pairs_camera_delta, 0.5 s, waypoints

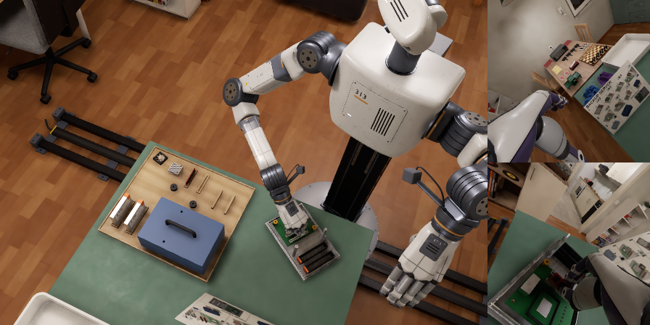R 174 221 1549, 2 61 80, 61 62 -49, 0, tips 19 42 123, 22 56 126, 8 53 124, -10 43 56, -22 42 51. L 314 213 912, -3 51 86, 62 -67 42, 96, tips 15 12 123, 21 -106 124, 4 -106 125, -13 -107 122, -28 -104 102. Base. Camera 1487, 3 -51 -86

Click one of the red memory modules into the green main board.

R: position x=+0 y=+0 z=-2 thumb thumb_x=+0 thumb_y=+29 thumb_z=-16 index index_x=-2 index_y=-19 index_z=-9 middle middle_x=-3 middle_y=-13 middle_z=-7 ring ring_x=-1 ring_y=-1 ring_z=+1 little little_x=+0 little_y=+0 little_z=+0 | L: position x=+0 y=+0 z=+0 | base forward=+0 left=+0 turn_left=+0.0
